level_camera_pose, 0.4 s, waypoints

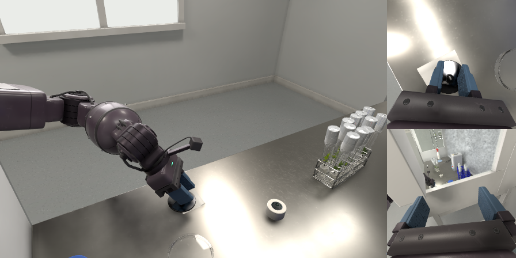R -568 119 61, 98 7 20, 20 -4 -98, 94. L -11 453 437, 60 79 -6, -9 0 -100, 29. Camera 487, 1 53 85, 100 -2 0
R358530265598507520520496402094 L497613359560579494491500400029

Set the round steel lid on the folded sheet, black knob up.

L497612359560579494491500400045
